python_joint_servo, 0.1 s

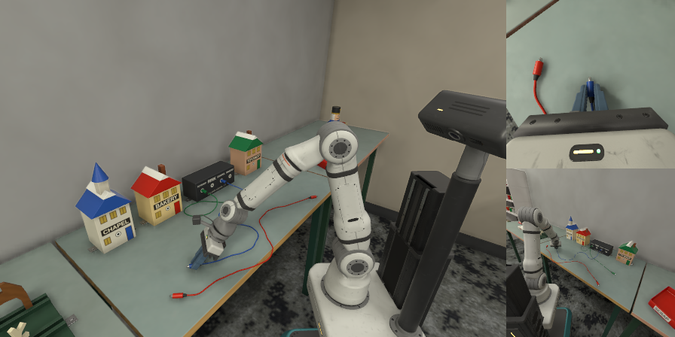R joints 6 10 126 54 14 -68, 578 -6 15, 58 14 -80, 23 -97 0, 13. Torso joints 351. Base. Camera 421 657 673, -4 -90 -42, -100 3 2
arm.servo_j([0.097, 0.182, 2.203, 0.943, 0.245, -1.194])
arm.gripper.move(0.013)
torso.move(0.351)
base.move(0.000, 0.000, 0.000)

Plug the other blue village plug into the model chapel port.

arm.servo_j([0.096, 0.175, 2.196, 0.888, 0.249, -1.131])
arm.gripper.move(0.000)
